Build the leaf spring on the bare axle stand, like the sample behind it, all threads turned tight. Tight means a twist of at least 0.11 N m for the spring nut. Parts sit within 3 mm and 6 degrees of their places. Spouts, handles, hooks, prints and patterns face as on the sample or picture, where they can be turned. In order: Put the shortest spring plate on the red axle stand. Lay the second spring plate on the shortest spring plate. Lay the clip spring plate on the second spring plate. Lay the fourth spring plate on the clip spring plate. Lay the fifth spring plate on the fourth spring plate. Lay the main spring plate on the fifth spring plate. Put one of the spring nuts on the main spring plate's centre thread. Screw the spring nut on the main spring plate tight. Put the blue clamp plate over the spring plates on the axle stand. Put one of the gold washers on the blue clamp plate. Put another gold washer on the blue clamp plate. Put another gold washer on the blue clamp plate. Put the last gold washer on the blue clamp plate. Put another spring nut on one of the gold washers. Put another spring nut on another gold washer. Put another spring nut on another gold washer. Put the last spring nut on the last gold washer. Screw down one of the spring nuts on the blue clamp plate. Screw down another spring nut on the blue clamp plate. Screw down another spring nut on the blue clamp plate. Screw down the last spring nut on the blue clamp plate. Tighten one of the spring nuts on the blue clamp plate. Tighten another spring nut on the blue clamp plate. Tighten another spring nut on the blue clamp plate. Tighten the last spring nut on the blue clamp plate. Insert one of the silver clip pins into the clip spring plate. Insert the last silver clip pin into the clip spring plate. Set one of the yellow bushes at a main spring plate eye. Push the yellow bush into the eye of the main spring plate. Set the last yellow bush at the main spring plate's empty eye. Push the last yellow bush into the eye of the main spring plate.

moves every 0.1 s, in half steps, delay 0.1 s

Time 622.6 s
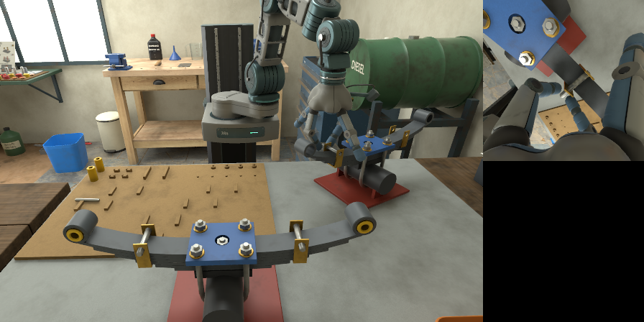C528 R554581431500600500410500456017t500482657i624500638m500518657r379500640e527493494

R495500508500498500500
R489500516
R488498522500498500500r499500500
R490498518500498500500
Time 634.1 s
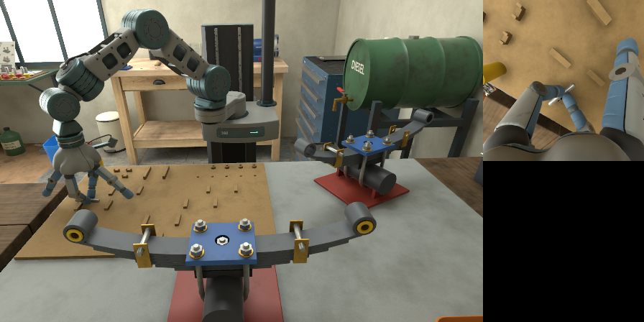C528 R393614420500600500494500400001t500490657i616500645m500511657r384500645e436512464

R499500520500498500500i496500503r505500503
R495500525i499500500r501500500
R489500524i501500499r499500499
R483502518500498500500i500500499r502500501
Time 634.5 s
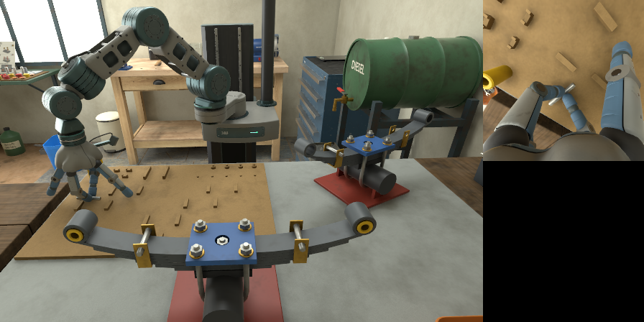C528 R392614424499600500495500400001t500490657i611500649m500511657r390500649e436510466

R477502512i496500502r504500503
R473502506500498500500
R471502500
R470502498500498500500
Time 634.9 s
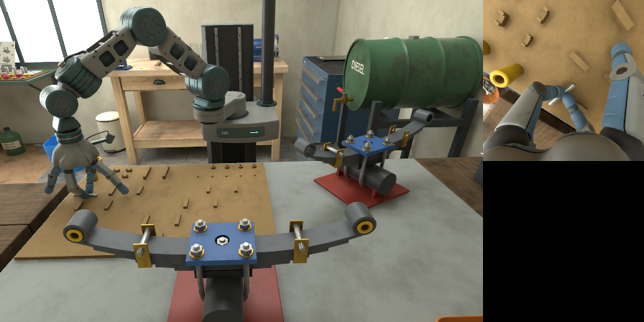C528 R387614427500600500496500400001t500491657i609500650m500510656r392500651e432511468

R470502498i499500501r499500499
R470502498500498500500
R473500498
R477502498r501500500
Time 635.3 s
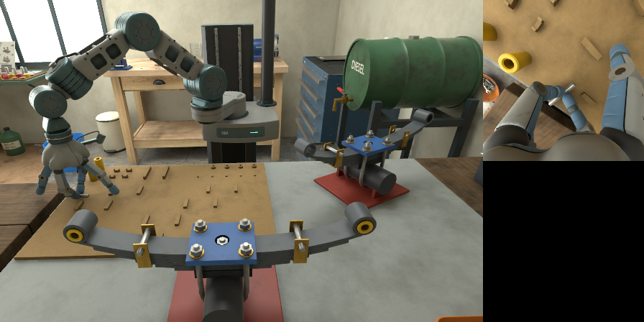C528 R381614426500600500498500400001t500491657i608500650m500510656r392500651e429514468

R482502497
R484502498
R486502500
hold
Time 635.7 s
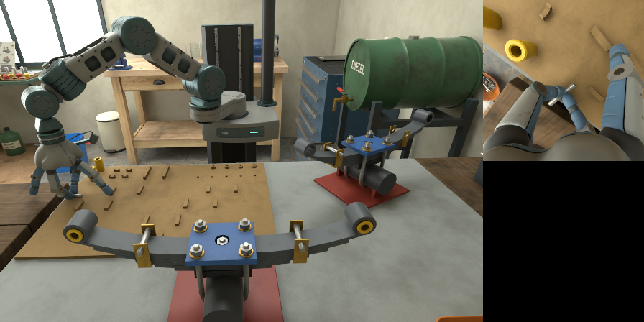C528 R377614426500600500498500400001t500491657i607500651m500510656r393500651e426516468

hold
hold
R497502499
R494502499
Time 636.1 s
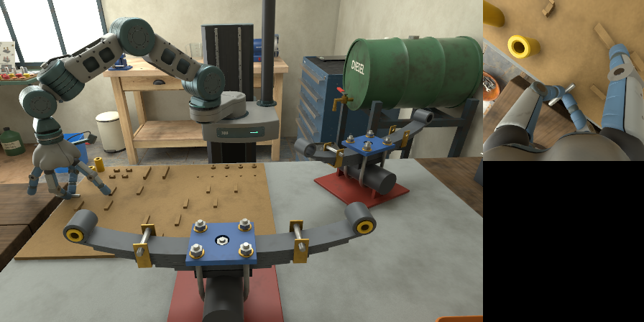C528 R376614426500600500498500400001t500491657i607500651m500510656r393500651e426516468

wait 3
Rt500502499m500496498
Rt500501500m500499500
Rt500499500m500501500
Rt500497500m500503500
Rt500494500m500505500
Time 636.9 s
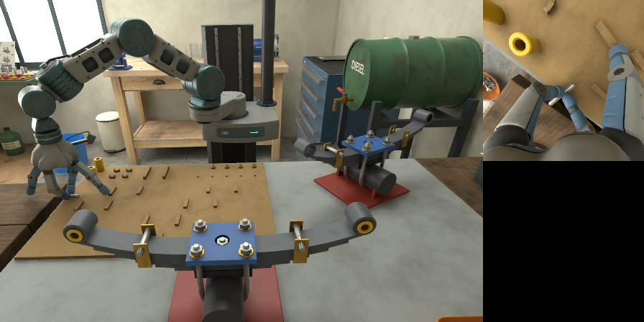C528 R375614426500600500498500400002t500490657i607500651m500511657r393500651e425517468

Rt500492500i508500495m500508500r492500495
Rt500493501i512500491m500507501r489500493
Rt500496501i513500490m500504501r488500492
Ri510500492m500501501r489500492
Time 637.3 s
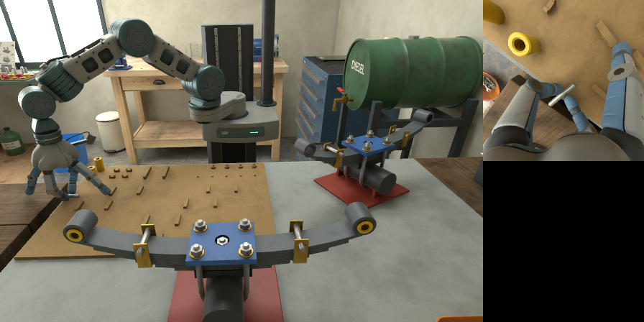C528 R375614426500600500498500400015t500483657i613500647m500517657r388500647e425517468

Ri506500495r493500494
R498500501i504500497r495500496
R491498501
R482498502
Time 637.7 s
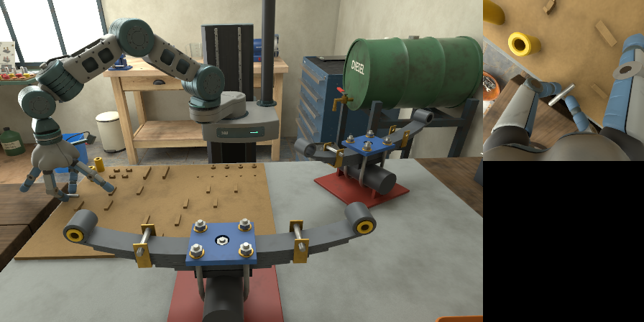C528 R375614426500600500498500400018t500481657i623500639m500518657r378500640e425517468

R479498501r499500499
R481500500
R486504500
R491508501
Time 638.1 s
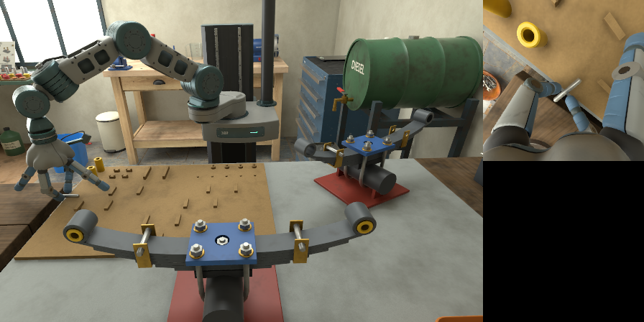C528 R371614426500600500498500400018t500481658i624500638m500518658r376500639e422519468

hold
R499502498
hold
R500500500
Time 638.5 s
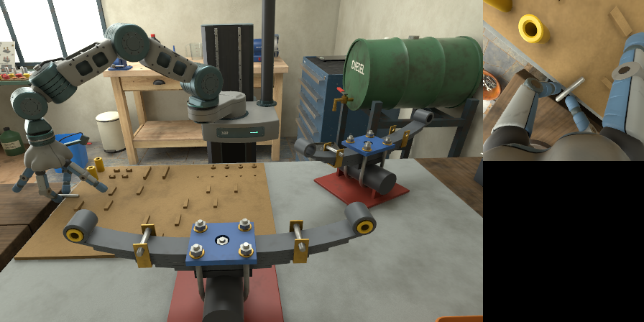C528 R370615426500600500498500400018t500481658i624500638m500518658r376500638e421520468

hold
hold
R502502499
R504502500
R504502500
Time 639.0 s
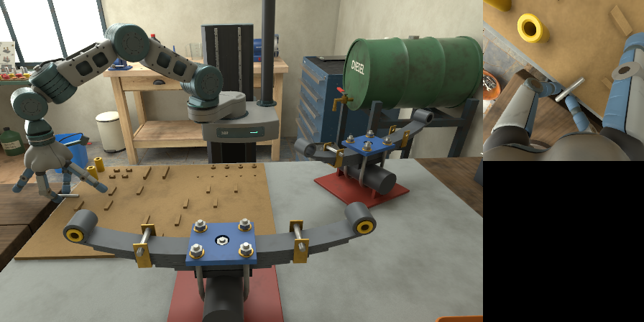C528 R370615426500600500498500400018t500481658i624500638m500518658r376500638e421520468

hold
hold
Rt500505500m500495500
hold
Rt500505500m500495500
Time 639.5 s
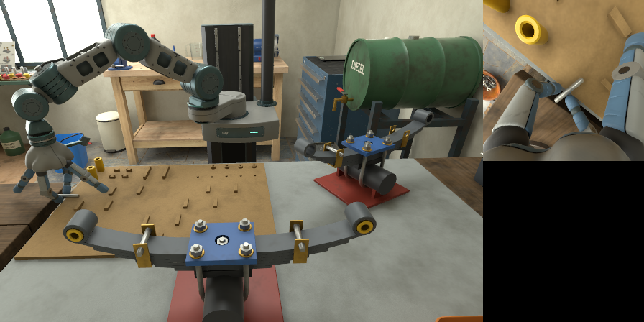C528 R371615426500600500498500400014t500483658i624500638m500517658r376500638e422520468

Rt500505500m500494500
Rt500505500m500494500
Rt500503498m500495497
Rt500510494i497500502m500484490r502500502
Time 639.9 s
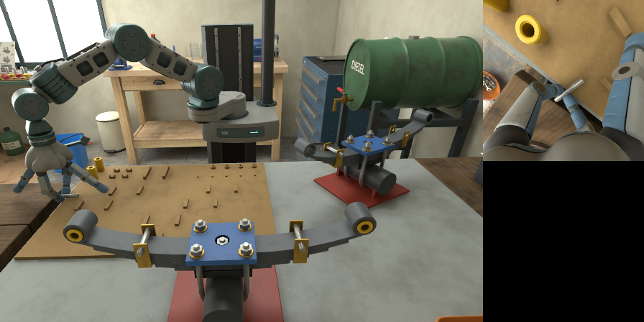C528 R371615426500600500498500400006t500488659i624500638m500513659r376500638e422520468

Rt500517488i494500505m500474481r506500505
Rt500519488i493500506m500471480r507500506
Ri493500505r507500506
Ri493500505r507500505
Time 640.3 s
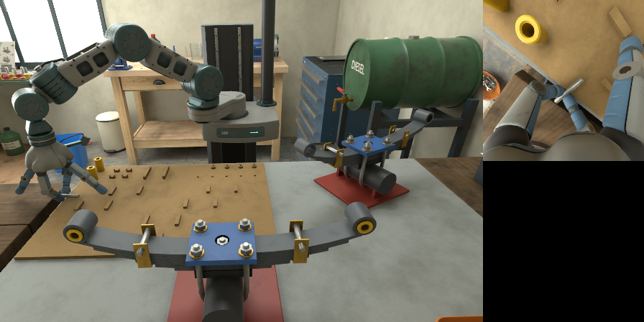C528 R371615426500600500498500400003t500489656i618500643m500511657r382500643e422520468

Ri493500505r507500505
Ri493500505r507500505
R500498500i493500505r507500505
R500490500i493500504r507500505
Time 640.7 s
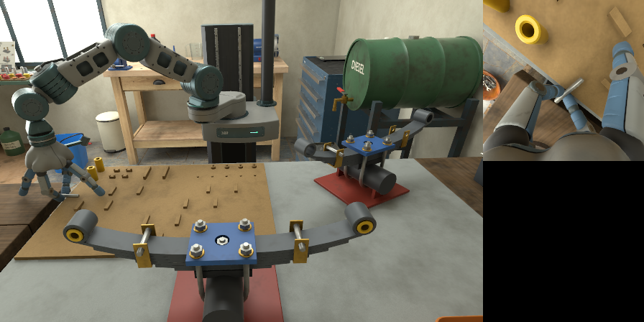C528 R371615426500600500498500400003t500489656i610500649m500511657r389500649e422520468

R502480499i493500504
R510478501i492500504r502500501
R520480501i492500504r498500498
R529482500
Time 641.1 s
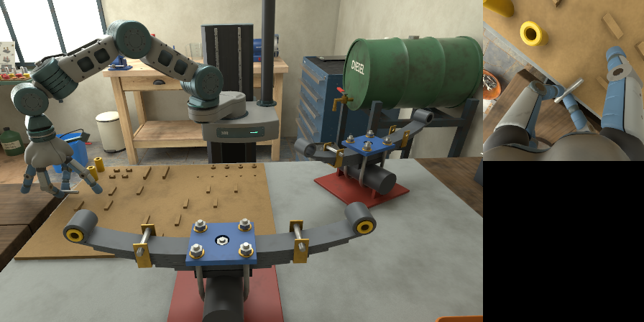C528 R372612426500600500498500400003t500489656i602500653m500511657r395500653e423518468

R532486501r501500500
R520492501r506500503
hold
Rr507500503
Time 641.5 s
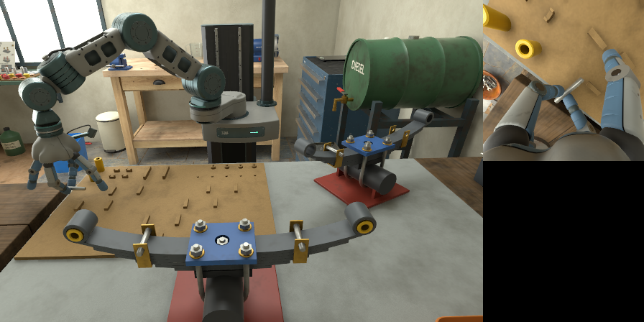C528 R377609426499600500498500400003t500489656i598500655m500511657r397500653e427514469

Rr505500503
hold
hold
R500492500
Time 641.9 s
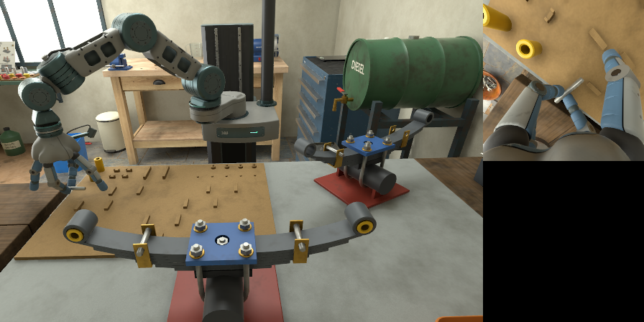C528 R377609426500600500498500400003t500489656i598500655m500511657r402500656e427514469

R501484502
R505470508500510500500
R512460518500524500500
R517462527500538500500t500517490m500471480r499500499
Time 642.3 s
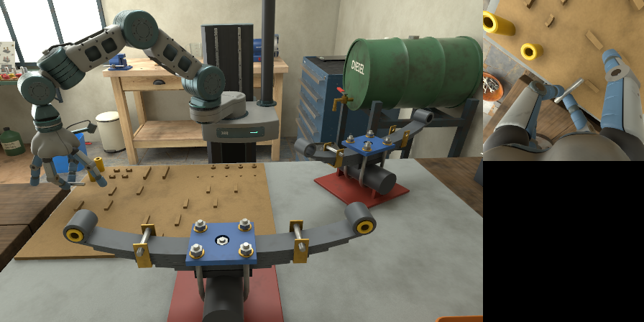C528 R378605427500600500493500400003t500489656i598500655m500511657r402500656e428512470

R521472532500546500500
R521482536500550500500
R522488538502552499500r501500500
R524494537501552497500e529484515
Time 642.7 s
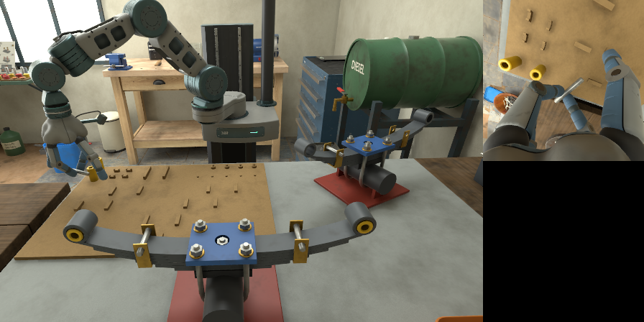C528 R382599435499600500459500409003t500489656i598500655m500511657r401500655e434506474

R521498536499550498500
R521498536500550500500
R522498538502552499500
R522498538502552499500
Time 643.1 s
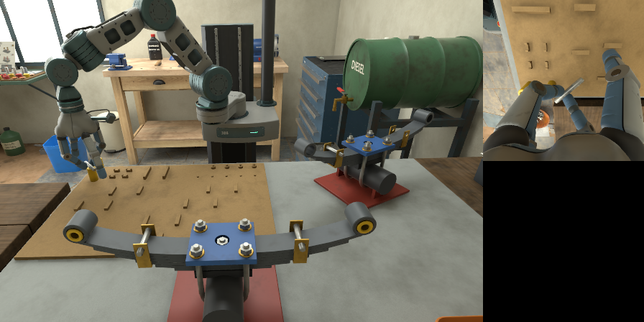C528 R387599443500600500428500431003t500489656i598500655m500511657r403500656e440502478

R524500537500550500500
R522502538500550500500
R521506536502550499500
R521512536502550499500
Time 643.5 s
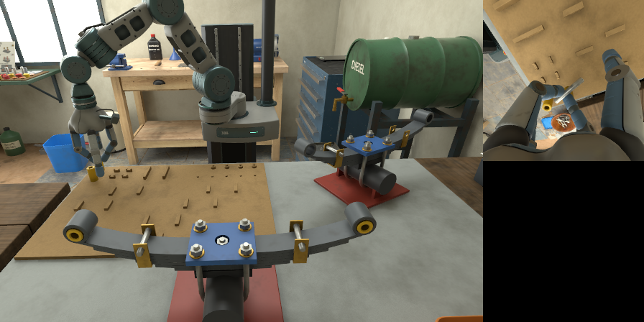C528 R392599452500600500405500468003t500489656i598500655m500511657r403500656e447498482

R522520534500548500500
R518530529500538500500
R510538520500528500500
R504532509
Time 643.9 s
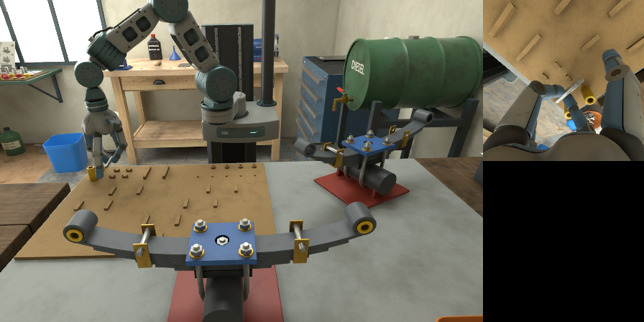C528 R396604457500600500400500494003t500489656i598500655m500511657r403500656e448497484

R502520503500504500500
hold
R500502500
hold
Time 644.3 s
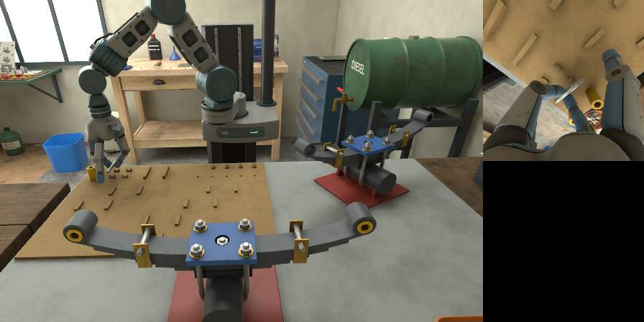C528 R396608458500600500400500498003t500489656i598500655m500511657r403500656e447498483

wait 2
R499514503
R498526504
R497526502
R500518500
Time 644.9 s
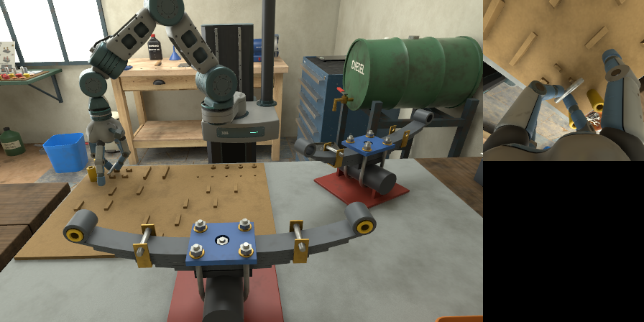C528 R396611458500600500400500498003t500489656i598500655m500511657r403500656e445499483

R502510499
hold
hold
Rt500513493m500477486
Rt500504498m500492496
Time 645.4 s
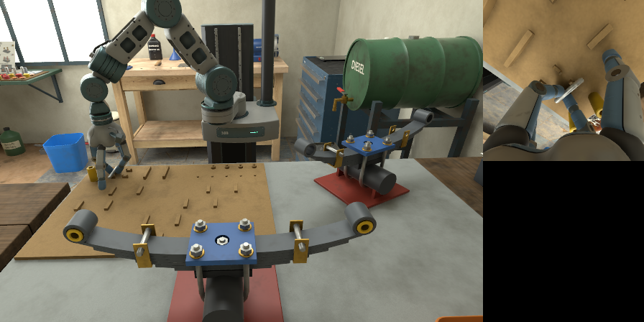C528 R396614458500600500400500498003t500489656i598500655m500511657r403500656e444500482

Rt500499500m500501500
Rt500497500m500503500
Rt500496500m500505500
hold
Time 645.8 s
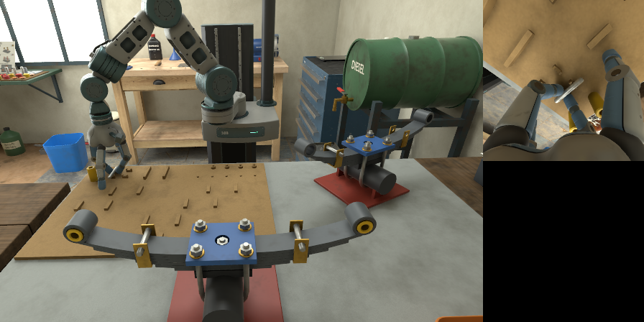C528 R396613458500600500400500498008t500486657i598500655m500514657r403500656e444500482

Ri502500499r498500499
Rt500498500i513500493m500502500r487500493
Ri518500489r482500489
Rt500498500i515500491m500501500
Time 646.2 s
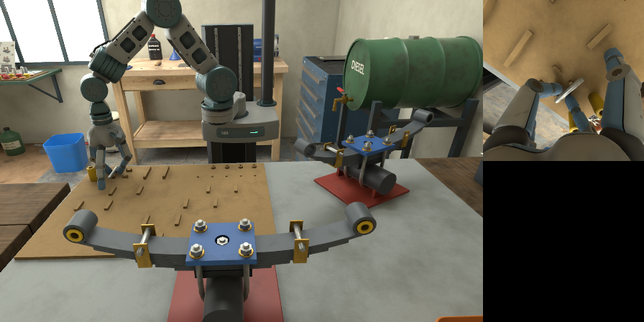C528 R396614458500600500400500498015t500483657i603500653m500517657r397500653e444500482

Ri513500491m500501500r487500491
R501500490i509500493r491500494
R500500481i509500493r493500495
R502500484r494500495
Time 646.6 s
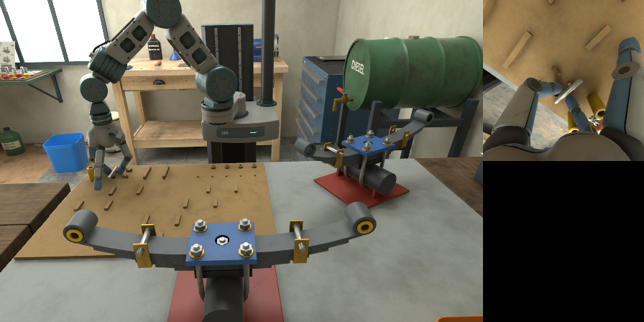C528 R396613457500600500400500498017t500482657i619500642m500518657r381500642e444500482

hold
R500498500
hold
hold
hold
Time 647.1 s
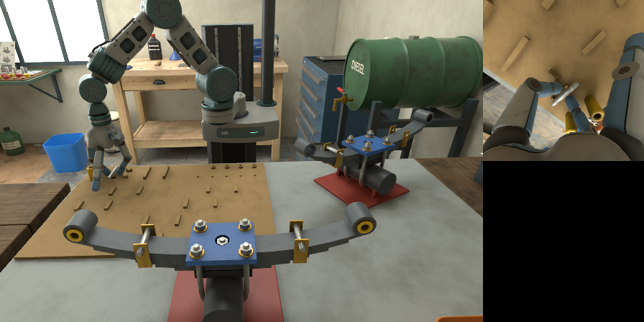C528 R396613456500600500400500498018t500482657i624500638m500518657r376500639e444501481

Rt500504500m500495500
hold
Rt500504500m500495500
Rt500504500m500495500
Rt500504500m500495500
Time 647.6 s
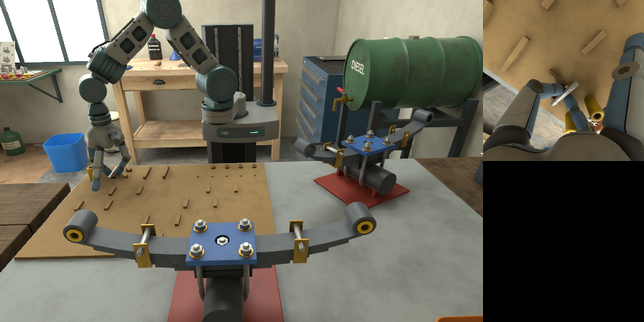C528 R396613456500600500400500498009t500486657i624500638m500514658r376500639e444501481

Rt500502500m500499500
Rt500506496i499500501m500489493r501500501
Rt500513492i496500504m500478486r504500503
Rt500518488i493500506m500470479r507500506
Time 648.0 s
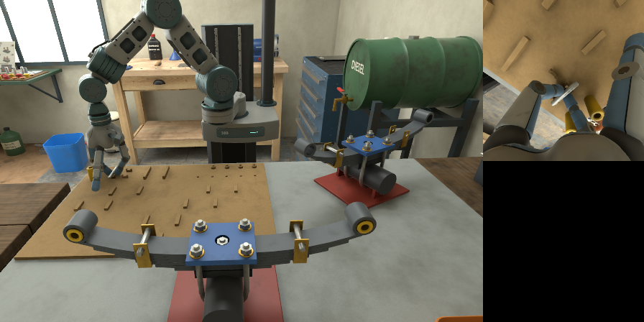C528 R396613456500600500400500498005t500488657i623500639m500512657r377500639e444501481

Ri493500506m500472481
Rt500517490i493500506r507500505
Ri493500505r507500505
Rt500516491i493500505r507500505
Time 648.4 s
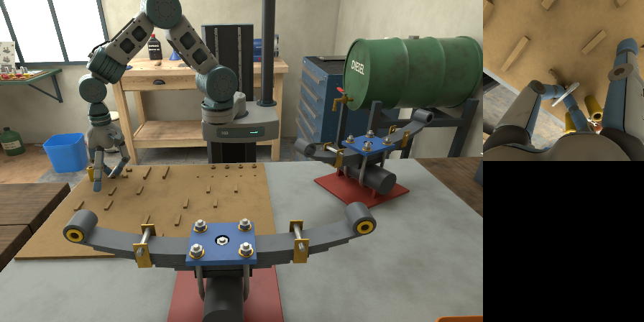C528 R396613456500600500400500498003t500489656i616500645m500511657r384500645e444501481

Ri494500504r507500505
Ri493500504r507500505
R500494500t500516490i494500504r507500504
R500484500i494500504r506500504
